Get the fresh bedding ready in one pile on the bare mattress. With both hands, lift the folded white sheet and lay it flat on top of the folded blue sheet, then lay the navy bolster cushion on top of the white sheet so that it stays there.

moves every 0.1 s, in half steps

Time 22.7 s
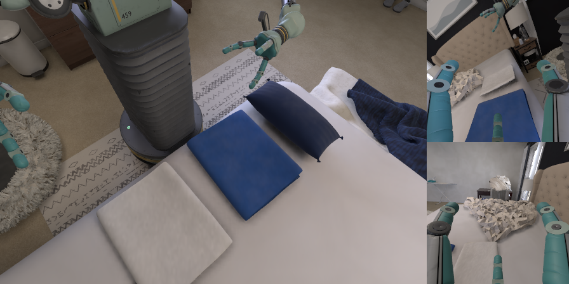C563 R417572286560507421427544448142t500418647i571541647m429541647e319549360 L528620382430507429429502571142t500582647i571459647m429459647e561596491

R499502501t500501500i499500500m501500500 L499502501t500499500i499501500m501501500
R497510497501498501500t500509500i492496500m508496500 L491506497500500497500t500491500i492505500m508505500
R497524492506498503500t500512500i490494500m510494500 L479514491503498494500t500488500i490506500m510506500
R495548482511494505500t500511500i491494500m509494500 L457528479504498487500t500489500i490506500m510505500
R494572472519492507500t500508499i491495499m509495499 L435540466505496483500t500492500i490505500m510505500
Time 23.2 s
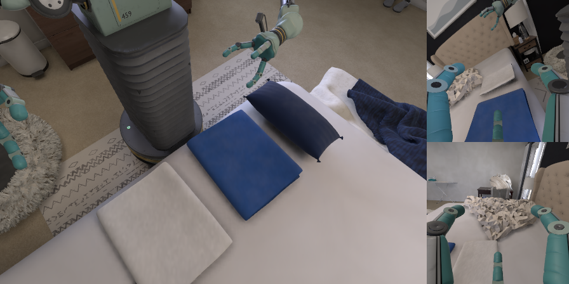C563 R417573285561509421427544448128t500428647i562536647m438536647e319550359 L527621381430508429429502570128t500572647i562464647m438464647e561596490

R491598469524490509500t500506500i491495500m509495500 L417554454508496477500t500494500i490505500m510505500
R489616471529488511500t500505500i491495500m509495500 L402562446509494473500t500495500i490505500m510506500
R490630482533486515500t500506500i490494500m510494500 L394568441512492467500t500495500i491506500m509506500
R490636499536484515500t500507500i492495500m508495500 L389570439512492464500t500493500i496502500m503502500e504466394
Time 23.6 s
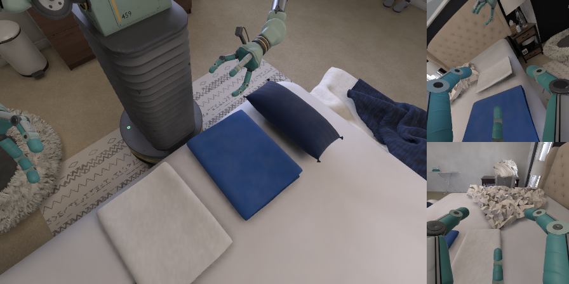C563 R416588280564521426427547450107t500436647i552530647m448530647e320554355 L515629374433519428428508569106t500564647i551470647m449470647e562596481

R489638512537484516500t500508500i496498500m504498500 L387566437513490460500t500492500i496502500m504502500e499450373
R489638517539482515500t500508500i497499500m502499500 L387562437514490459500t500491500i497502500m503502500
R485640516539482515500t500501500i494496499m506496499 L382554435516490457500t500499500i494504500m506503500e476446337
R481640512540482516500t500512499i478487496m523487496e511510471 L379544433516490454500t500488499i478513496m522513496e461454328
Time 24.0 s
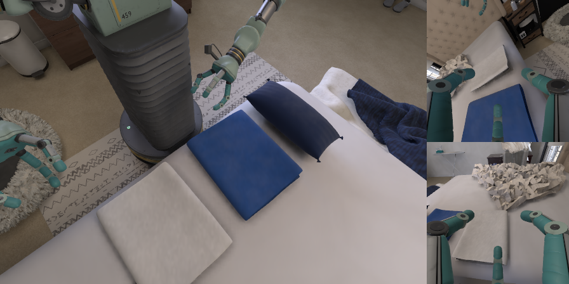C563 R415609281568540438428550453091t500445647i546527647m454527647e322557351 L497639364442537427427517566092t500555647i546473647m454473647e561590461

R476640511539482517500t500502500i501500500m500499500e527514460 L376536430517488450500t500498500i499500500m501500500e443456316
R472638512539482517500t500502500i506503501m494503501 L374532433520488447500t500501500i503498500m498499500e418458304
R469636515541482517500 L378536434520488447500t500503500i511494501m489494501e400472306
R467634518543482519500i505503500 L385552438518488449500e383490315
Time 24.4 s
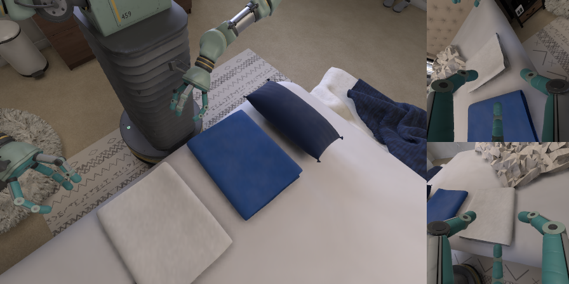C563 R411634283569559458428554457085t500449647i544525647m457525647e326560345 L477646351461558429430531564084t500553647i542475647m458476647e551585432

R461634521546480519500 L394574443517490450500e375520332
R458632524547480520500e538510457 L401590448516490454500e366538348
R455622524546480519500e552530442 L408592452514492459500
R457612525541482517500e548534449 L417588457512492464500e370542396
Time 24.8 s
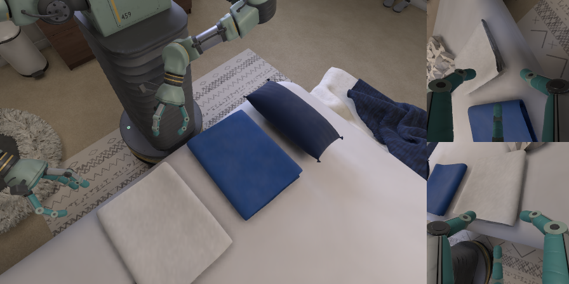C563 R405654286566573481426556463087t500448647i545526647m455526647e333564337 L461658342480572434436542564088t500552647i545474646m455474646e532590408

R462592522533486515500e541532456 L433574466509494470500e393550421
R471568519523490511500e530528468 L448558476506494479500e421546447
R481544515516494507500e519520480 L467538485502496486500e447532469
Re512510490 L483520495501498493500e470514485
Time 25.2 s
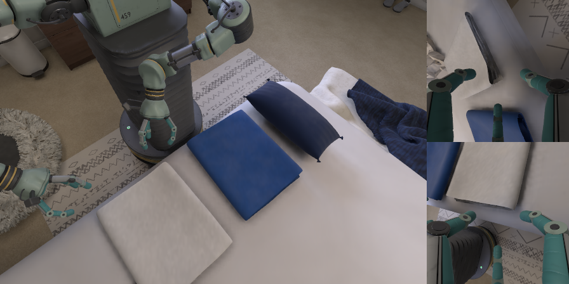C563 R400667289561579497425557467087t500448647i545526647m455526647e338569331 L453669337493577437440547564088t500552647i545474646m455474646e518597397

hold
L499504501
hold
hold
hold
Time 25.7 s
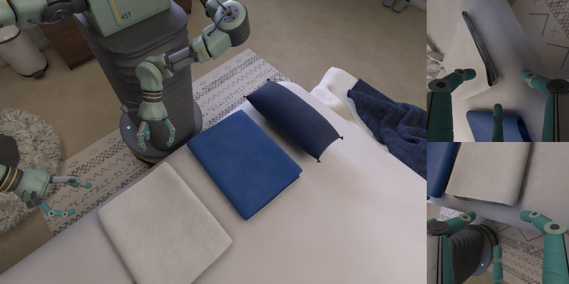C563 R399668290561579498425557467087t500448647i545526647m455526647e338570331 L452670337494577437440548564088t500552647i545474646m455474646e516598397

hold
hold
R500500506 L502502504
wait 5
Re489508506
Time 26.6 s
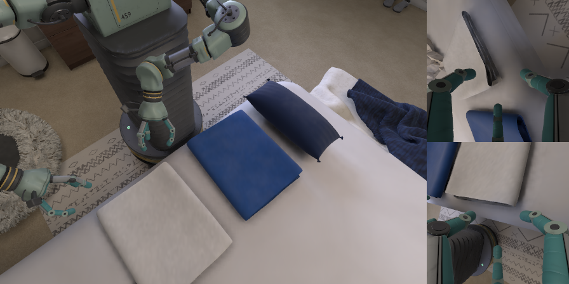C563 R399668290561579498425557467087t500448647i545526647m455526647e338569331 L452670337494577437440548564088t500552647i545474646m455474646e516599397

Re479518510
Re469530515
Re472528515
Re472532515
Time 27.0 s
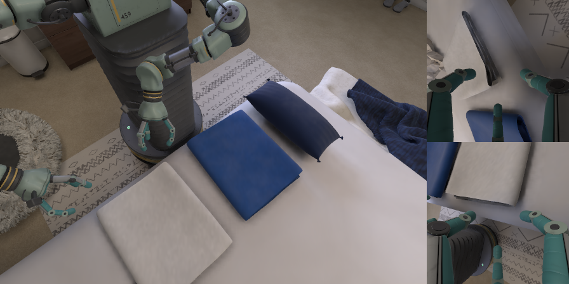C563 R399668290561579499425557467087t500448647i545526647m455526647e334573333 L452670337494577437440548564088t500552647i545474646m455474646e516598397

Re472536515
Re474534516 L500500503
Re474538516
Re475536518
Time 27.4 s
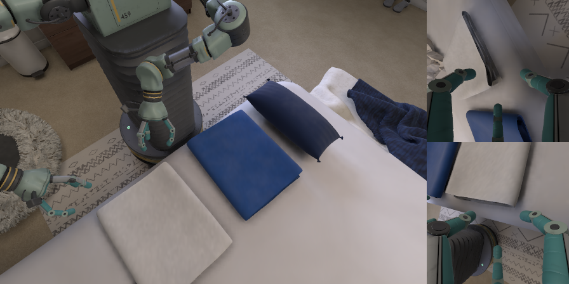C563 R399668290561579499425557467088t500448647i545526647m455526647e330578335 L452670337494577437440548564088t500552647i545474646m455474646e516599397

Re476542516
R500504503e478542518
R499528501499500501500e478578518
R497556500499500504500e481612520
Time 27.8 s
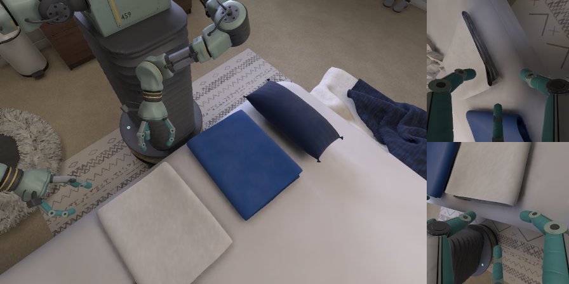C563 R399669290561579498425557467088t500448647i545526647m455526647e326585338 L452670337494577437440548564088t500552647i545474646m455474646e516599397

R496586499499500510500e489642523
R496600496499500516500e505644518
R503594489499500518500
R514576480499500516500
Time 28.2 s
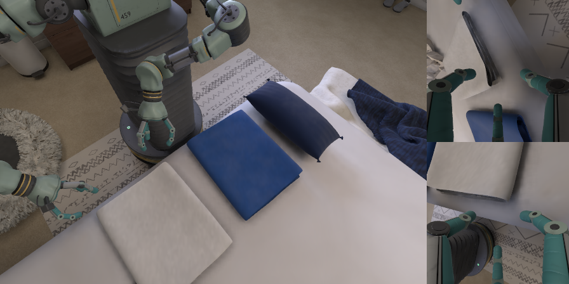C563 R399682289556583499422553467088t500448647i545526647m455526647e325607341 L452670337494577437440548564088t500552647i545474646m455474646e516598397

R525550474499500513500
R532528469499500507500
R530512471
R525504474
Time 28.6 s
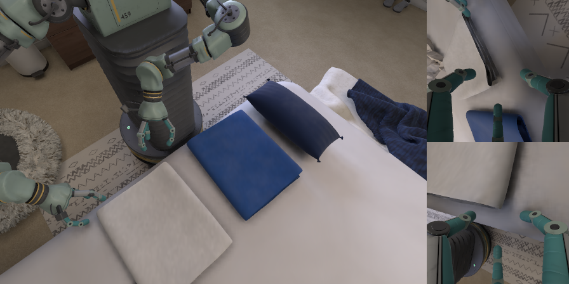C563 R403689285552585499419549467088t500448647i545526647m455526647e331617339 L452670337494577437440548564088t500552647i545474646m455474646e516598397

hold
R510500490
Rt500497500
hold
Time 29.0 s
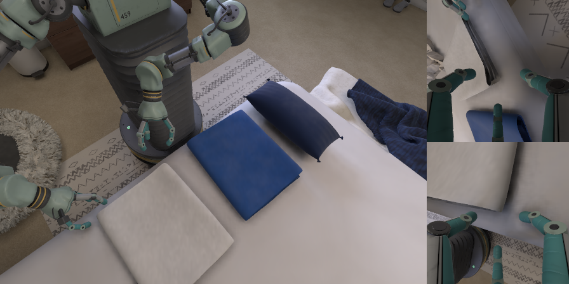C563 R404689283552586498419548467085t500450647i543525646m455526647e334619338 L452670337494577437440548564088t500552647i545474646m455474646e516598397

R504502501t500496500i503501501
Ri503502501
R504500501t500495501i504502501
R504496501500500497500t500495500
R506490500501500496500i505502500
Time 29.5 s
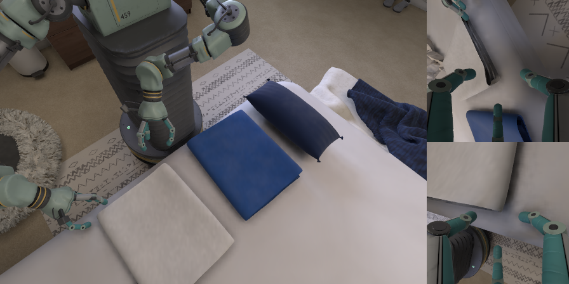C563 R404689282552586498419548467085t500450647i543525647m455526647e334619338 L452670337494577437440548564088t500552647i545474646m455474646e516599397

R506486500501500493500t500495500i505502500
R507480498500502492500i504502500
R510472495500502486500t500494500i499500500
R514464491499502480500i498499500
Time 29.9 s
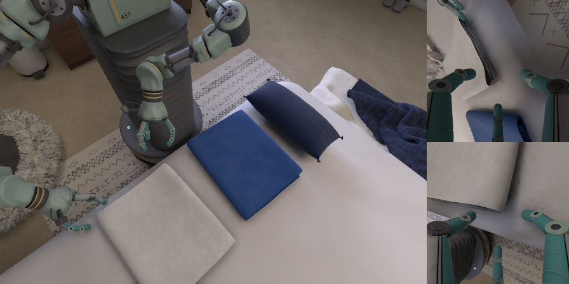C563 R405686282555583498421551467089t500448647i547527647m455526647e333619338 L452670337494577437440548564088t500552647i545474646m455474646e516598397

R522460485499500469500
R528460479499500460500
R531466479499500458500
R526474481498500462500
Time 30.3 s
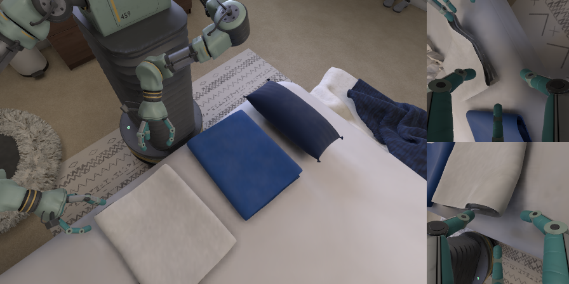C563 R409680279569573499431564466090t500446646i546526647m455526647e333621339 L452670337494577437440548564088t500552647i545474646m455474646e516598397

R525480482498500468500t500498501
R525482482496498469500t500500501
R532480478493496463500
R537480472489496456500t500502500
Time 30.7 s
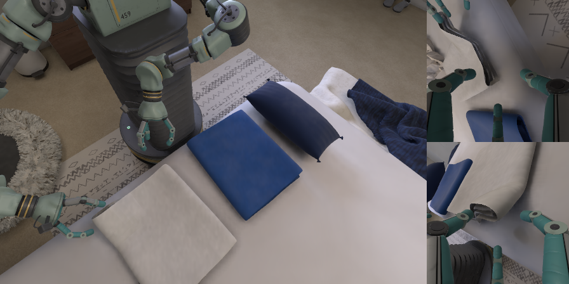C563 R413676276581559499445575465091t500444647i546526647m455526647e337627340 L452670337494577437440548564088t500552647i545474646m455474646e516598397

R542478468487494452500t500503500
R544478465484494449500t500504500
R544480465483494451500t500505500
R543480466483496454500t500506500
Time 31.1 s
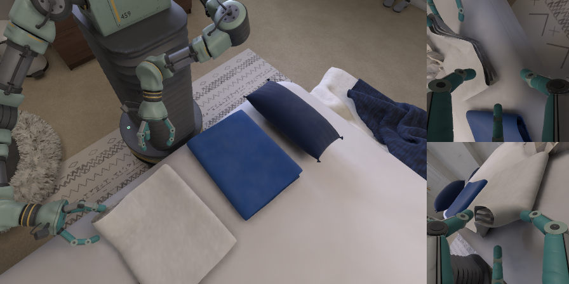C563 R419672271593536499467584457091t500444647i546526647m455526647e346635338 L452670337494577437440548564088t500552647i545474646m455474646e516598397

R532470478486498462500t500507500
R517462491491500475500t500507500
R506466500494500486500t500505500i497498500m503499500
Rt500505499i492494499m508496499
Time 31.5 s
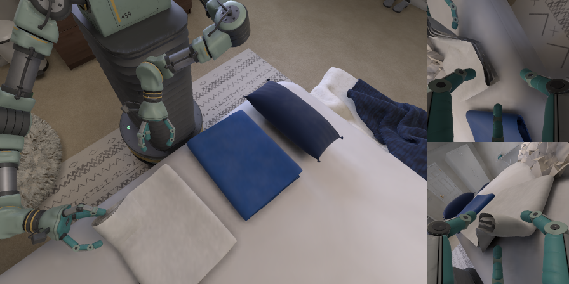C563 R423667268598520499482586452087t500450647i545527647m455526647e353638336 L452670337494577437440548564088t500552647i545474646m455474646e516598397

Rt500498500i500499500m500501500
Ri502501500
Rm496502500
hold
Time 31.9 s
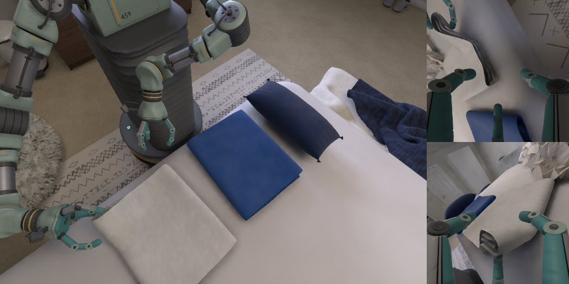C563 R423666269598519499483586452087t500448647i544525647m455527647e352638337 L452670337494577437440548564088t500552647i545474646m455474646e516598397

R500500503t500504500i496498500
R499510501t500512500i489494500
R499520501t500512500
R500522500502502507500t500512500i490494500
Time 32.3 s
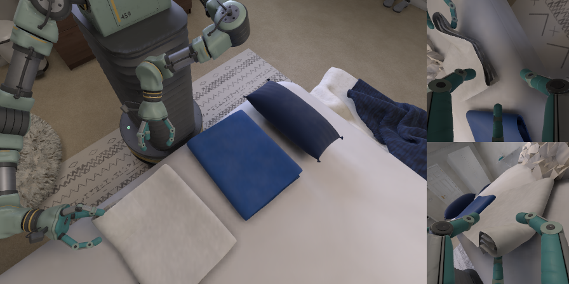C563 R423666268598519499483586452079t500455647i539522647m454527647e353638336 L452670337494577437440548564088t500552647i545474646m455474646e516598397

R503518497505504515500t500512500i490494500
R505514491508504527500t500503499i496498499m505497500
R507512487511504535500t500510496i485492494m520489497
R507510484512504536500t500520491i473485486m536480490
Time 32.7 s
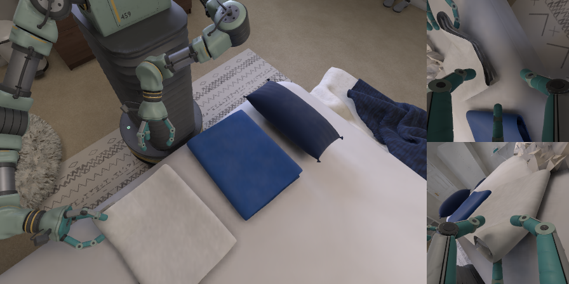C563 R424670267596529498473585455062t500467646i529515646m455524646e352636335 L452670337494577437440548564088t500552647i545474646m455474646e516598397

R507510484512506536500t500528487i464481478m545476482
R504510487509504531500m545479482
R504510490506504522500t500521490i466488481m547480481
Ri467491483m548482481
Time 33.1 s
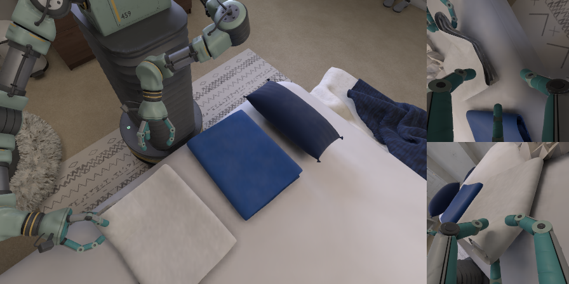C563 R424670265590544498458582461053t500473643i526507643m454519646e352632333 L452670337494577437440548564088t500552647i545474646m455474646e516598397

R500512497502500510500i468493483m549483481
Ri467494483
Rt500519492i466495483m548480481
hold
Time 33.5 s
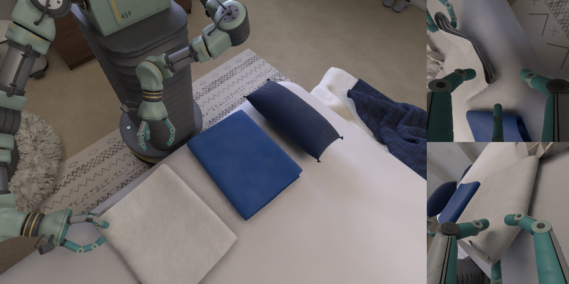C563 R424670264588547497456581462052t500474642i526506643m455521646e352631332 L452670337494577437440548564088t500552647i545474646m455474646e516599397

Rt500518492i465496482m548480480
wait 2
Rt500517493i464497482m549479479 L499504499506498500500
L497510497511498500500
L494516492521496498500
Ri464498482m549478478 L493520490527494498500
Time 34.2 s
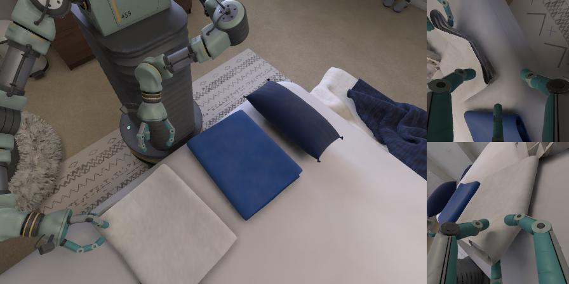C563 R424670264588547497456581462052t500474642i526506643m455521646e352631332 L451671337495580440440545566088t500552647i545474646m455474646e514597396

L491522489531494496500
Rt500516494i463499482 L491522489531494496500
L493520490527494498500
L496520493523496499500
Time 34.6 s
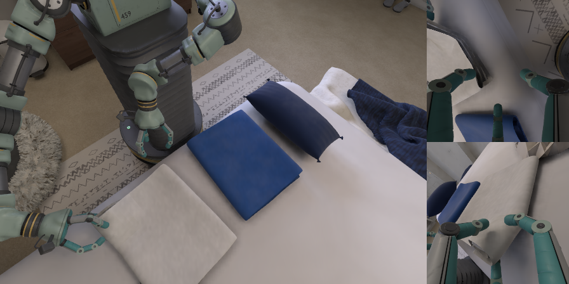C563 R424670264588547497456581461052t500474642i526506643m455520646e352631332 L450674335498589454438535570088t500552647i545474646m455474646e508594392

Rt500515494i463501482 L498538496523498499500
L503556494525500499500
R500512503 L510562490525502499500
L518552481520502499500
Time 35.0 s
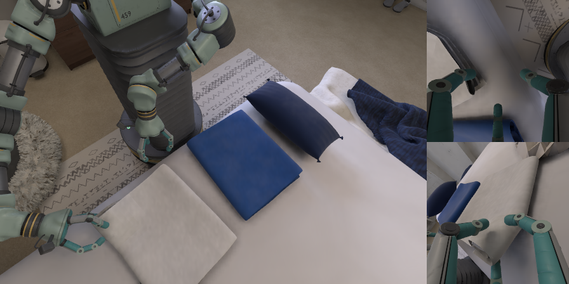C563 R424670264588547497456581461052t500474643i526506643m455520646e352631332 L450681334499594465438526574088t500552647i545474646m455474646e504597391

Rt500514495i462502482 L526534475
L530520471506502500500
L528510477
Rt500514495i462503482 L522506482
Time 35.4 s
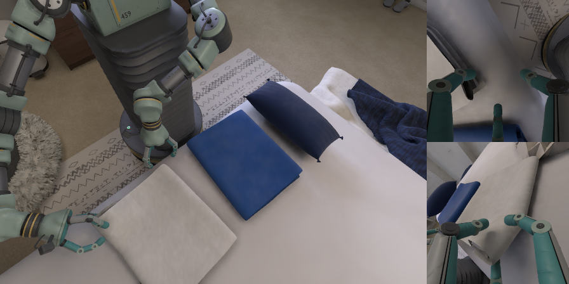C563 R424670264588547497456581461052t500474643i526506643m454520646e352631332 L454685330498596471439522576088t500552647i545474646m455474646e503601391

Ri462504481
Rt500513495 L507502496
Ri461504481m549479478 Li500497500
Li499496500
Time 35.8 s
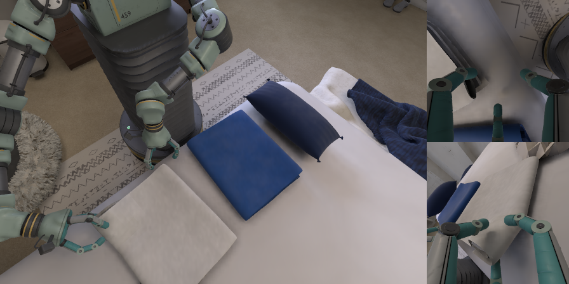C563 R424670264588547497456581461052t500474643i526506643m454520646e352631332 L456685329498596470439522576087t500552647i545478646m455474646e503602391

Li500495501
Rt500512496 Li500494501
Li500493501
L504496498499498499500i500492500
Rm550479477 L506492497497496500500
Ri462504482 L507486496494496500500i500491500
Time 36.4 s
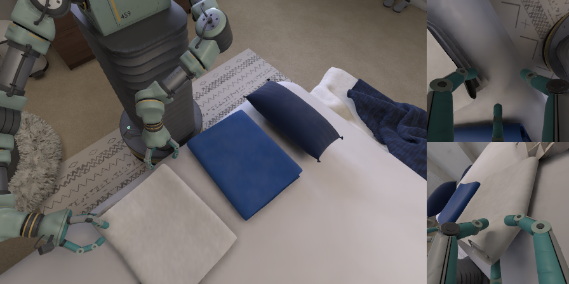C563 R424670264589546497456581461052t500473643i525507643m454520646e352631332 L455684329498595470439523576087t500552647i545477647m455474646e503601391

L508484494489496500500
Rm550480477 L513482493480496501500i500490500
L515482490469494501500
L518482487460494501500i501489500
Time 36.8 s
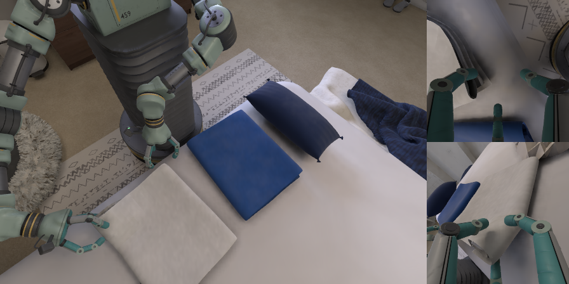C563 R424670264589546497456581461052t500473643i525507643m454520646e352631332 L456681328498592460438530573086t500552647i544478647m455474646e506600392

Rm551480476 L518482484456492503500i501488500
Ri463503482 L519480480453494503500i502487500
L521480475452494501500i502486500e535528522
L522480471449494501500i503485500e538538527
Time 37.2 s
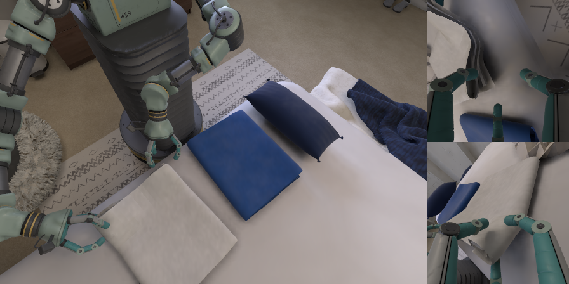C563 R425670264589546496456581461052t500473643i525507643m454520646e352631332 L458678325498580439437546563086t500552647i543478646m455474646e512603395

L525484468446494501500e535568536
Rt499512496m551481476 L529486464448496500500i503485500e537588546
Rt499512496 L531490461446498499500i501486500
Rt499512496 L533490459448500494500i498491500e520602552
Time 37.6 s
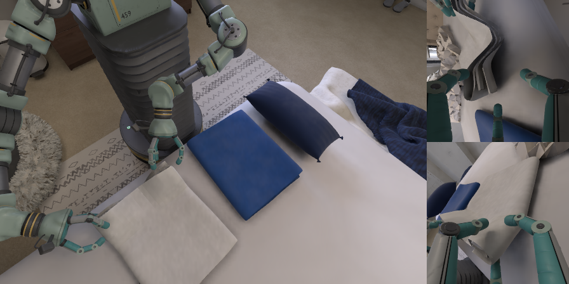C563 R425670264589546496456581461052t500473643i525507643m454520646e352632332 L462674320498559419437562547095t500552647i551463646m455474646e518615402

Rt499512496i463503483m552481476 L533492459447502492500i494496501e511594549
Rt499512496 L530492462447504489500i492500501e503590547
Rt499512496m552481475 L529492467447504486500i492502501e496588548
Rt499512496m552481476 L525494471452502487500i491505501e491576541
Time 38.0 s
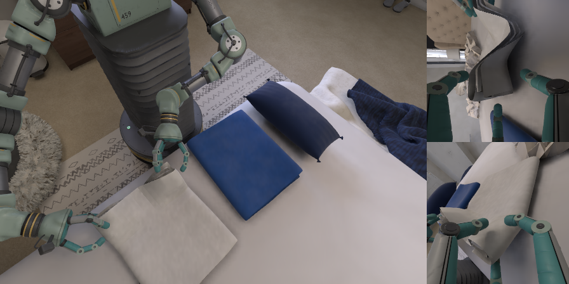C563 R425670264589546496456581461052t500473644i525506643m455520646e352632332 L466672313499535407442576530094t500552647i548462646m455474646e519629409

Rt499512496 L519494480460502490500i491506500e487566537
Rt499512496m552482476 L510482490471500492500i491507500e491548530
Rt499512496 L503470500482500496500i492507500
Rt499512496 L500470503489500497500i493507500
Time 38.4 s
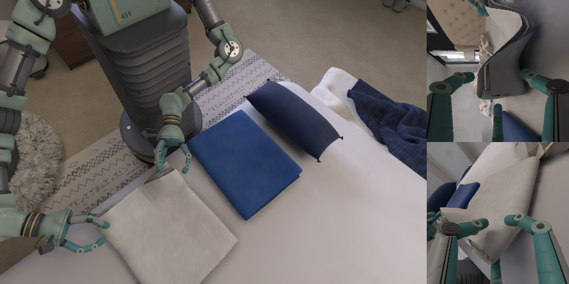C563 R425670264589546496456581461052t500473644i525507643m455520646e352631332 L468669311499521402445582518087t500552647i540470647m455474646e517638414

Rt499512495i464503483 Li500507500
Rt499512496 Li505504500
Rt499512496 Li506501500
Rt499511496 Lt500498500
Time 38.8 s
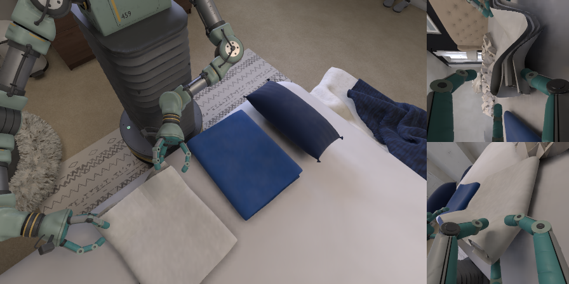C563 R425670264589546496456581461052t500473644i526507643m455520646e352631332 L467667311499519402446582517088t500553647i543474647m455474646e518639415

Rt499511496
Rt499511496m552482475
Rt499511496i464503484
Rt499511496
Rt499511496
Rt499511496 Lt500498500
Rt499511496m552483475
Rt499511496
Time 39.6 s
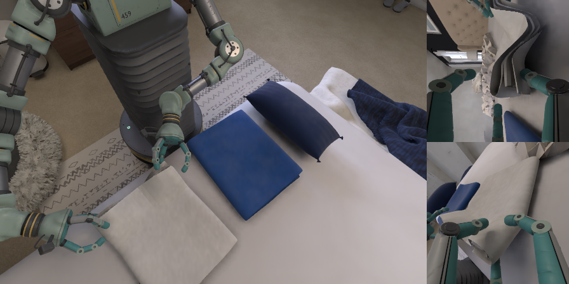C563 R425670264589546496456581462052t500473644i526507643m455520646e352631332 L467667311499519402446582517088t500552647i545474647m455474646e518639415

Rt499511496
Rt499511496m553483475
Rt499511496
Rt499511496 L500508500t500499500i493504500m507504500
Rt499511496 L500518500t500500499i490506500m511506500
Rt499511496i465503484 L500524500504500501500t500500499i490506500
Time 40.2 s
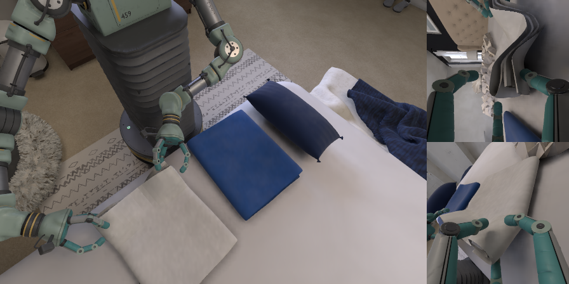C563 R425670264589546496456581462052t500473644i526507643m455520646e352631332 L467668311499519402446582517077t500552646i538478647m462478647e517639415

R499512504t499511496 L503522500510498501500t500501500i490506500m510506500
Rt499511496m553483474 L508518497518498504500t500500501i490506500m510506500
Rt499510496 L514514494526498508500t500498501i499501500m501501500
Rt499510496 L515514493531498510500t500488499i492505497m508505497
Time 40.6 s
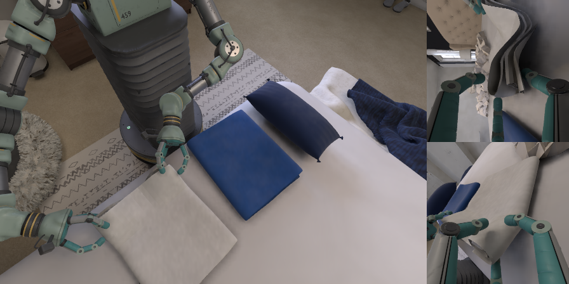C563 R425670264589546496456581462052t500473643i526507643m455520646e352631332 L468671311499529404444579524066t500553647i530482647m470483647e518638414

Rt499510497 L515512493534498510500t500475496i479512490m521512490e515444470
Rt499510497i465503485 L514510494530496509500t500465490i465520479m535520479e512444470
Rt499510497 L513510495524498506500t500465489i468519480m534521479
Rt499510497 L511510497516498504500t500460486i471521481m534525477
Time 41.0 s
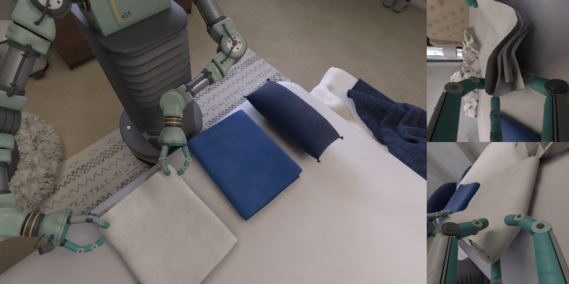C563 R425670264589546496456581462052t500473644i526507643m455520646e352632332 L470672310499542409439572534050t500547646i519485642m479482643e519631410

Rt499510497 L510510498510500501500i474521483m530526479
Rt499510497 Li476521484m528527480
Rt498510497 Li476522484m527528480
Rt498510497 L506512500
Rt498510497 Lt500459485m526529479
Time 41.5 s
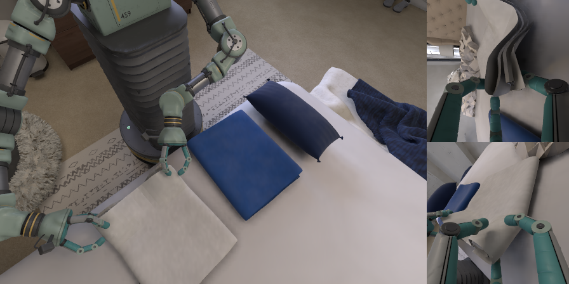C563 R425670264589546496456581462052t500473644i526507643m455520646e352632332 L470672310500544410438571535049t500547646i518485643m479482643e519629409

Rt498510497
Rt498510497 Lt500460486i478522484m526530479
Rt498510497
Rt498510497
Rt498510497 Lt500461486i479522485m525531479
Rt498510497
Rt498510497 Li480522486m524532479
R501506501t498510497 L508506497
R508492494499494504500t498510497 L517492491
R519470485497494503500t498510496 L525470482501504499500i481521487m523532480
